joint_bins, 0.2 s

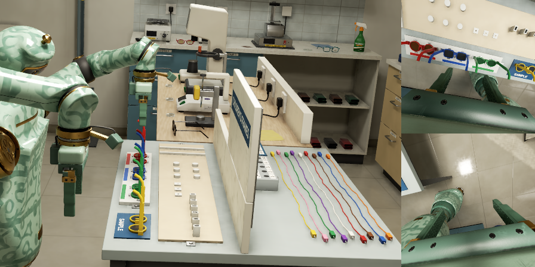R joints 34 139 -12 130 164 -91 45, 286 -379 228, 0 0 -100, 0 -100 0, 110. L joints 124 68 -88 114 161 -138 101, 410 336 209, 1 0 -100, 0 -100 0, 70. Torso joints 288. Base. Camera 439 -1661 751, 7 96 -28, 100 -6 6

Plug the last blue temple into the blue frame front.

done
